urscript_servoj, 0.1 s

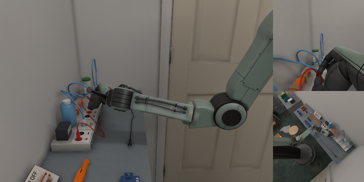R joints -29 16 85 -62 -65 109, 739 163 73, 73 7 -68, 41 -84 35, 0, tips 23 42 128, 25 68 130, 8 54 76, -14 52 67. Torso joints 655. Base. Camera 106 768 467, 51 -77 -37, -84 -55 0
servoj([-0.5093, 0.2864, 1.4910, -1.0790, -1.1306, 1.9002])
rq_move(255)
set_thumb([0.023, 0.042, 0.128])
set_index([0.025, 0.068, 0.130])
set_middle([0.008, 0.054, 0.076])
set_ring([-0.014, 0.052, 0.067])
set_torso([0.655])
set_base([0.000, 0.000, 0.0000])

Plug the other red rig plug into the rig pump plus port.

servoj([-0.5225, 0.3217, 1.4472, -1.0697, -1.1983, 2.0514])
rq_move(254)
set_thumb([0.025, 0.051, 0.124])
set_index([0.026, 0.059, 0.125])
set_middle([0.008, 0.054, 0.075])
set_base([0.000, 0.000, -0.0003])
